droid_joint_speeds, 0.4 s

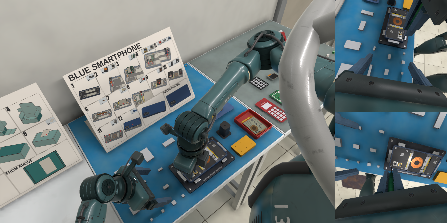R joints 78 32 -99 118 -106 81 -104, 347 -83 883, 0 0 -100, 20 -98 0, 12. L joints 46 31 -63 97 85 -69 -55, 403 9 867, -16 -62 -76, -97 26 0, 100. Torso joints 425. Base. Camera 151 191 1525, 46 -48 -75, -77 -64 -7

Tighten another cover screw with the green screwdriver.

[0.02, 0.01, 0.02, 0.02, 0.03, 0.02, 0.00, 1.00, 0.00, 0.00, 0.00, 0.00, 0.00, 0.00, 0.00, 0.09, 0.000, 0.000, 0.000, 0.000]
